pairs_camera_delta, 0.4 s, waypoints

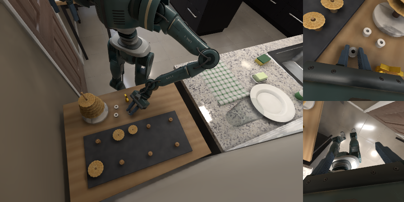R -409 -418 646, -7 48 88, -88 -45 18, 110. L -127 62 799, -63 72 30, -63 -70 35, 23. Base. Camera 758, 7 -48 -88

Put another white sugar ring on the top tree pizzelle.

R: position x=+0 y=+0 z=+0 | L: position x=-76 y=-67 z=-118 rotation rx=-0.8 ry=+4.1 rz=+9.1 grip=-2 | base forward=+0 left=+0 turn_left=+0.0
